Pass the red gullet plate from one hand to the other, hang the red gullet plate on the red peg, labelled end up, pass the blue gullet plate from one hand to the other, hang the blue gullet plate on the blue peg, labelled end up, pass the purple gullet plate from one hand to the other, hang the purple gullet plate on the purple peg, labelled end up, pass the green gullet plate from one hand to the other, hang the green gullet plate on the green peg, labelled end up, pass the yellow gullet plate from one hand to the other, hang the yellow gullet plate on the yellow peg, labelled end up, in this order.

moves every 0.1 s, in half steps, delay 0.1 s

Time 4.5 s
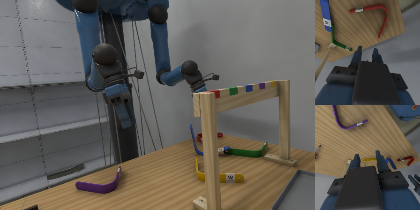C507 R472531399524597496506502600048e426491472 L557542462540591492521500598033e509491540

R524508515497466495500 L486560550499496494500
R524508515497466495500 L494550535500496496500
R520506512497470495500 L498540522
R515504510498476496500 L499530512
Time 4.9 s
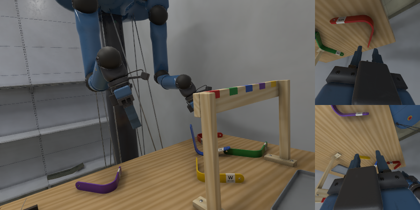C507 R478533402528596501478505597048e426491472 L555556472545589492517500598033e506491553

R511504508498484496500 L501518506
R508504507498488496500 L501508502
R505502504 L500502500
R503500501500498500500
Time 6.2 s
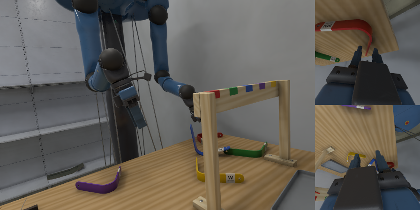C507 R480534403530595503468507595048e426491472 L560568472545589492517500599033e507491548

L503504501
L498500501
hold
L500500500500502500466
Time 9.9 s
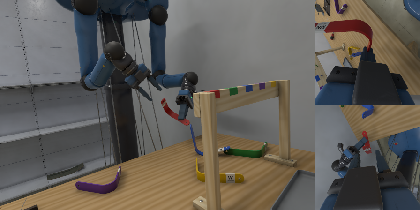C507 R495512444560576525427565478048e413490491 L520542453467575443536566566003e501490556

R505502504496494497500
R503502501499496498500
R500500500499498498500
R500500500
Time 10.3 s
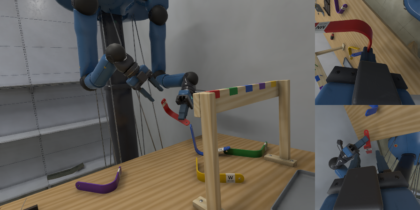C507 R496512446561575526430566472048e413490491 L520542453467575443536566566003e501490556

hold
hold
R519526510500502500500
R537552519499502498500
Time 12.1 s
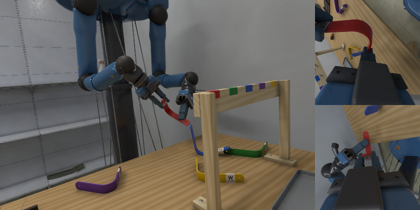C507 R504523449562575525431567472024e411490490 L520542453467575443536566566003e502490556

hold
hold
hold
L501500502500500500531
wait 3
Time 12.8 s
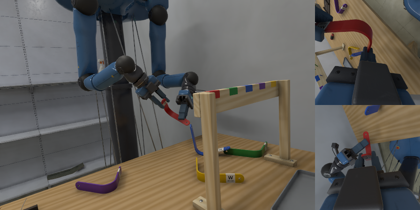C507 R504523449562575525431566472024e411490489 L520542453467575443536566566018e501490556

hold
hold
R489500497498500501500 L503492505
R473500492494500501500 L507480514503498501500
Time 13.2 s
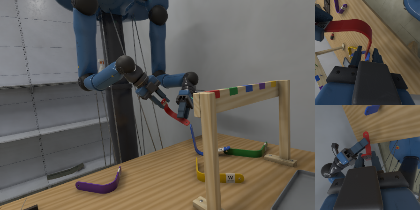C507 R504523449562575525431566472024e411490489 L520542453467575443536566566034e501490556

R464500478488500504500 L510470519504494503500
R467496459483500507500 L512468519505488506500
R474492437479502507500 L514470513509482509500
R477492422477502508500 L515470508512478510500
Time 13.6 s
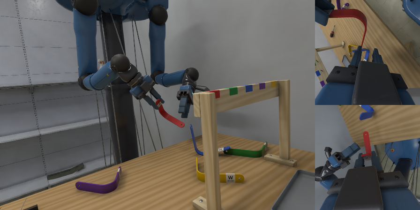C507 R497523442559579517428560465024e411489492 L523536457468576443530565570034e499490558

R488490409473500509500 L513474500513474511500
R501486398472500510500 L509480491514470513500
R511486392472502510500 L506484486514468513500
R520488392472502510500 L503486480514468513500
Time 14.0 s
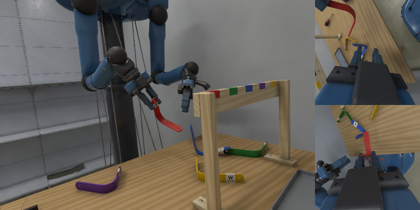C507 R494521425553585502425549456024e417491486 L525531457472579445511560579034e500490557

R526488394469500510500 L503490476514468513500
R530488394469500510500 L503492476512468514500
R534490396470500511500 L501494477512468514500
R538490396470500511500 L500496475511466512500
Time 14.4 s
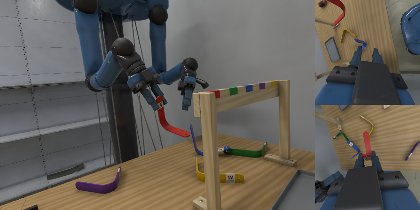C507 R499519401546587483421531447024e427491473 L526529452477582447485551585034e503491554

R542492399472502510500 L502498474511466512500
R545496402473502512500 L502496474511466512500
R542498412474500511500 L500498475509466513500
R537498429480500508500 L500502475508466511500
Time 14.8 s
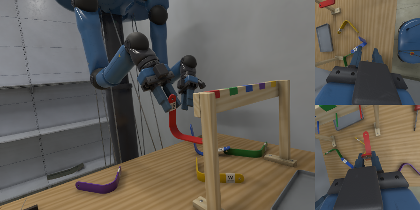C507 R508518378537585464419512443024e437488460 L526528446483584449458541581034e506491549

R528500447487500505500 L501504477508466511500
R523500463490500503500 L500506478508466511500
R515500476492500502500 L501510481508466511500
R508498489 L502514483506466511500
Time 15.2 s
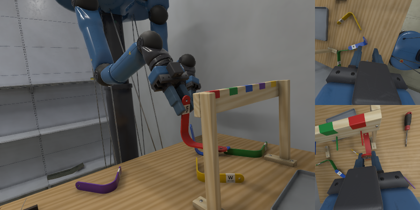C507 R514519365533583455418501443024e444485452 L527530440489586451435531569034e508491544

R504498495 L502518486506464511500
L501520488506464511500
L500520491505468509500
L501518493504474507500
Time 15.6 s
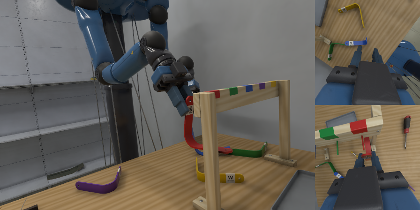C507 R515519364533582453418500442024e445485451 L527534437494588453416522550034e509491541

L500514496504480507500
L501510497503486505500
L500506500501490502500
L500502500
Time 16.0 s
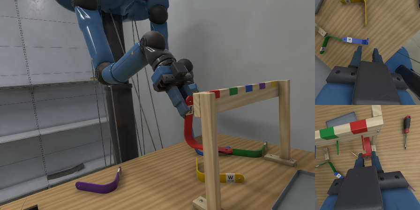C507 R515519364533582453418500442024e445485451 L527537436497589455408516537034e509491539

R498498501499500498500
hold
hold
hold
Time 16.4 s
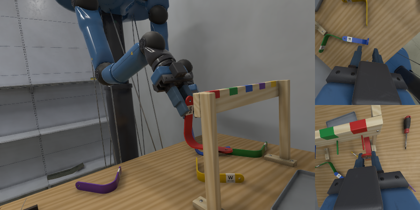C507 R515519364533582453418500442024e445485451 L527537436498589455408516535034e509491540

R506498499501500502500
R512498498503498501500
R512498496
R507498492
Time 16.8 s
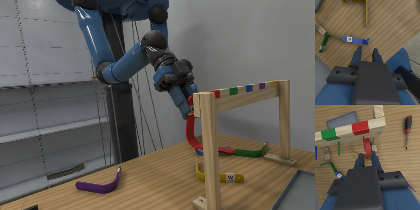C507 R517519363533583455419501442024e446484450 L527537436498589455408516535034e509491540

R506500490
R506500490 L499504498
R508502489504500503500 L501532484499498503500
R510500488507500505500 L501558472
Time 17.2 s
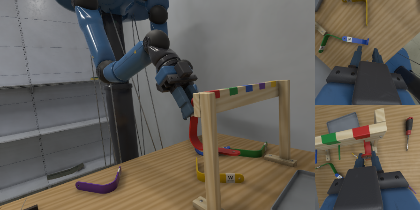C507 R519519361533583456419501442024e449482447 L527540434498589455407515534034e510491538

R510500488511500508500 L501554472
R508500489515500510500 L500540478
L499520489
R500498500
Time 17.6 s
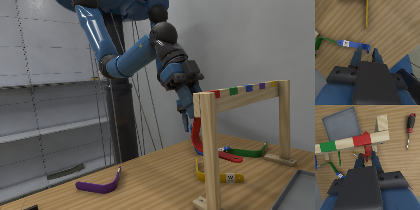C507 R521520358527589463419501442024e453479442 L527550429498589455407515534034e511491534

R497496504500500500500 L499498503
hold
hold
R502500499500500500523 L500500500501500502466
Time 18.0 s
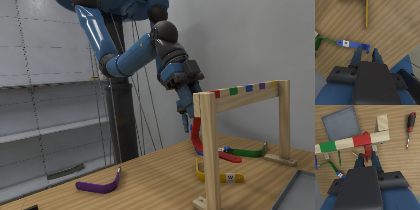C507 R520520359527589463419501442024e453478441 L527550429498589454407515534034e511491534

hold
R500498500
hold
hold
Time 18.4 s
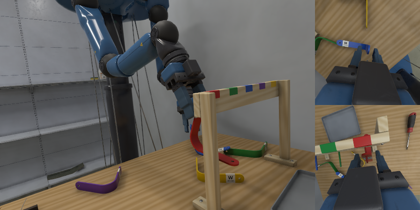C507 R520520358527589463419501442047e454478441 L527550429497589455407514534034e511491533

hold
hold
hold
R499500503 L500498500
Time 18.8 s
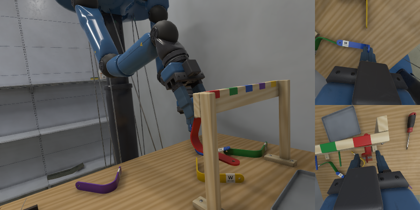C507 R520520359527589463419501442047e454478441 L527550429497589455407514534004e511491533

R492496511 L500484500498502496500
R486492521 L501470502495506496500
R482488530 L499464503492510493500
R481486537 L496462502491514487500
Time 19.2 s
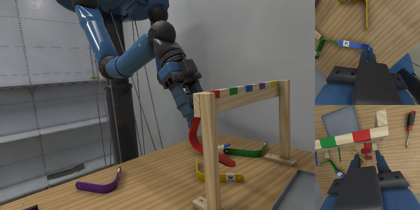C507 R518519362527589463419501442047e452480443 L528546429498588453408517536006e510491534

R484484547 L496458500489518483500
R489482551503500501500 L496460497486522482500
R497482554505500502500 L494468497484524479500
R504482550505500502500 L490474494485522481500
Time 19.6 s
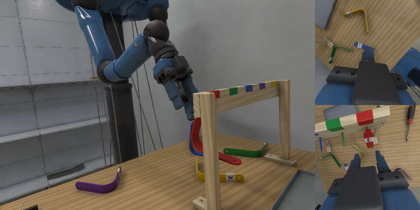C507 R515515372527589464419501442047e448483449 L527537429501584445418532547000e509491539

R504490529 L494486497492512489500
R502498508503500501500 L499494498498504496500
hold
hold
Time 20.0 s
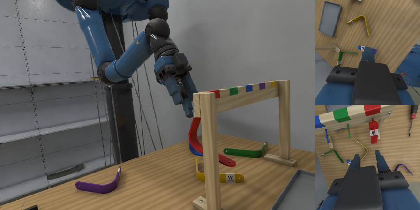C507 R516513378526590466419502442047e448484452 L526534429503581441425541552000e509491542

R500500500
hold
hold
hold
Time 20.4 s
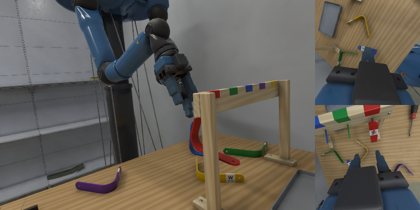C507 R516513377526590467419502442047e448484452 L526534429502581441425540552000e509491542

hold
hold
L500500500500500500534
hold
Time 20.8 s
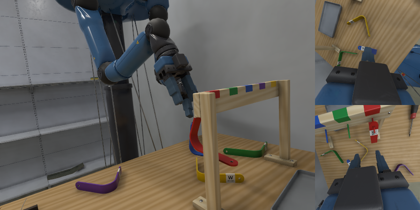C507 R516513377526590467419502442047e448484452 L526534429502581441425540552000e509491542

hold
hold
hold
hold
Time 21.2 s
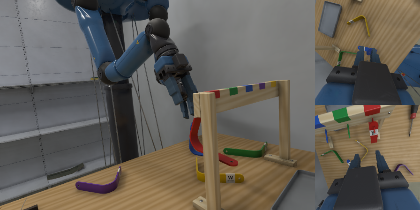C507 R516513377526590467419502442047e448484452 L526534429502581441425540552029e509491542

hold
hold
hold
hold
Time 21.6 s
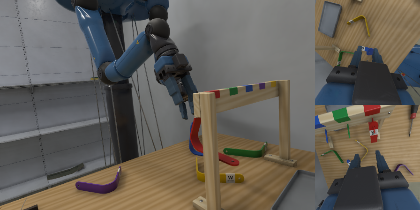C507 R516513377526590467419502442047e448484452 L526534429502581441425540552034e509491542

hold
hold
hold
hold
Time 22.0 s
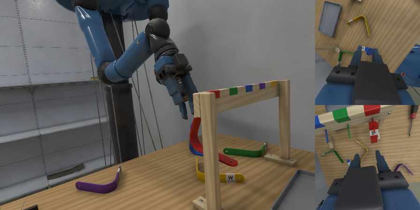C507 R516513377526590467419502442047e448484452 L526534429502581441425540552034e509491542

L506502503508500511500
L514502506517502520500
L519502506521502523500
L519504506522502525500
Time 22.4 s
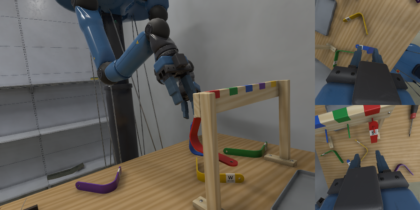C507 R516513377526590467419502442047e448484452 L528535430494585448422528555034e510491538

L516508505521502527500
L511512503520502526500
L504518503522502525500
L496522500521502523500
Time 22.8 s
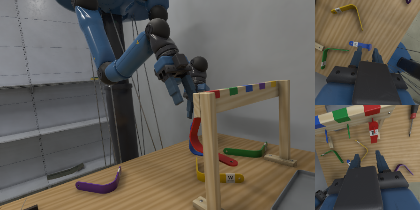C507 R516513377526590467419502442047e448484452 L530538430474590464419500559034e516489525

L489524497517502520500
L486526496515500515500
L486530494508500507500
L486528491
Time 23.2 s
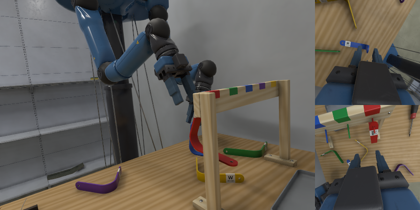C507 R516514377526590467419502442047e448484452 L528544429463589474421485559034e519487518

L491518496500500500500
hold
hold
hold
L500500500500500500466
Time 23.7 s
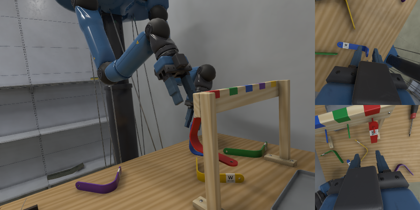C507 R516513377526590467419502442047e448484452 L527546429463589474421485559034e519487518

hold
L500498500
hold
hold
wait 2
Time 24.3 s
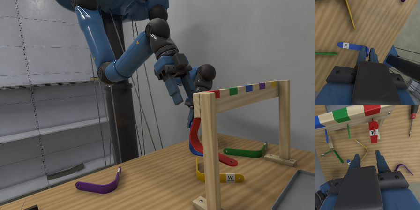C507 R516513377526590467419502442047e448484452 L527546429463589474421484559007e519487518

hold
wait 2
R504498507 L501486502497502499500
R507496512503500501500 L503472501494504497500
R509496518505500502500 L504466500491504491500
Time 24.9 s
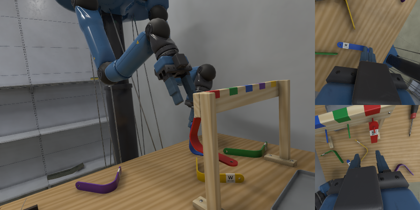C507 R516513378526590467419502442047e448484452 L527545429463589474421485559004e519487518

R511496521507500501500 L502466499486506487500
R514494527507500501500 L500464500481510485500
R515494528508502503500 L499462498479512482500
R516494530508502503500 L496466497477512478500
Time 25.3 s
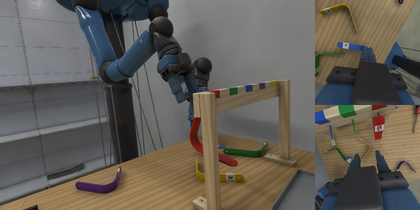C507 R519512383525592471418505443047e450483452 L527537429471589465424501565004e515489525

R516494530510500502500 L494474497476514476500
R515494528509500500500 L488480495476514476500
R517496527507500501500 L486482494478512475500
R518496529508500503500 L482486496478512475500
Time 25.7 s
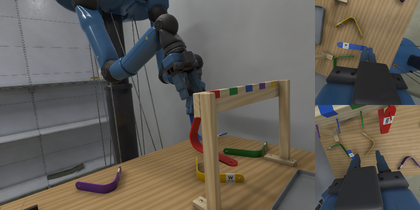C507 R523511389524594477418507443047e452483452 L526532428481586453432523570004e512490531

R516496530510502502500 L480490497477512474500
R516498530510502502500 L478492496479512473500
R517502527508500503500 L477494494479512473500
R514508522508500503500 L477494494479512473500
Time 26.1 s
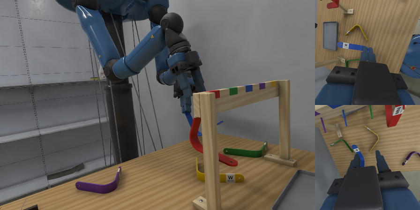C507 R527511396522596484417510445047e455482452 L521529426495579439448550569004e509491541

R514512518507500501500 L478496496482510474500
R511512512507500501500 L480496497485510476500
R507512510507500501500 L483496498487508480500
R505510506 L488496499490506485500
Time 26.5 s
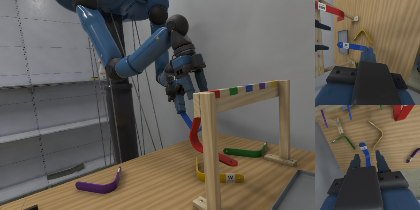C507 R529513399521597488417512445047e457481452 L517529425503572430463566566004e508491546

R504510503503502501500 L491496500493504490500
L496498500495502494500
R500502500
hold
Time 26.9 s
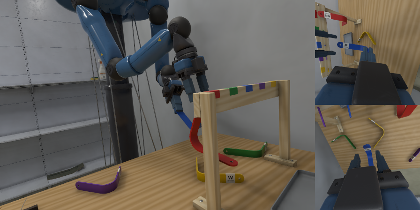C507 R530515400521597491417513446047e457481452 L515529425506567426471572563004e508491548

hold
hold
R505534497
R512566496
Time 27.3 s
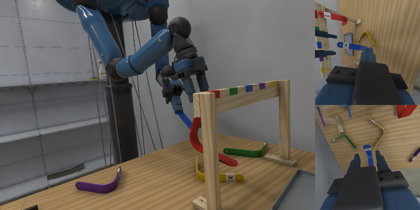C507 R531518399521597491417513446047e457481452 L515529425506567426471572563004e508491549

R512564496
R509544495
R505522497
hold
